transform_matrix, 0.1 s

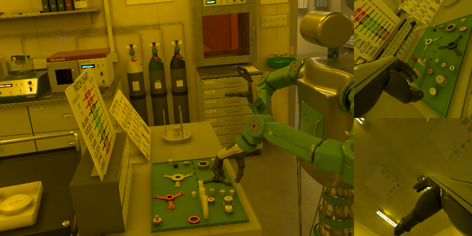R 374 -248 349, 93 0 37, -37 0 93, 96, tips 15 -12 123, 21 106 124, 4 106 125. L 484 218 143, 0 -1 -100, -87 49 -1, 33, tips 15 -23 124, 24 -71 126, 6 -72 125. Base. Camera 678 1248 702, -3 -95 -31, -100 6 -8
right matrix: 0.001 -0.367 0.930 0.374 1.000 0.003 0.000 -0.248 -0.003 0.930 0.367 0.349; gripper: 0.096; thumb: 0.015 -0.012 0.123; index: 0.021 0.106 0.124; middle: 0.004 0.106 0.125
left matrix: -0.494 -0.869 0.003 0.484 -0.869 0.494 -0.005 0.218 0.003 -0.006 -1.000 0.143; gripper: 0.033; thumb: 0.015 -0.023 0.124; index: 0.024 -0.071 0.126; middle: 0.006 -0.072 0.125
base: 0.000 0.000 0.000

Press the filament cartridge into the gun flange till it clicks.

right matrix: 0.000 -0.364 0.931 0.377 1.000 0.000 0.000 -0.251 0.000 0.931 0.364 0.347
left matrix: -0.494 -0.869 0.000 0.487 -0.869 0.494 -0.001 0.214 0.001 0.000 -1.000 0.142; gripper: 0.034
base: 0.001 -0.001 -0.001
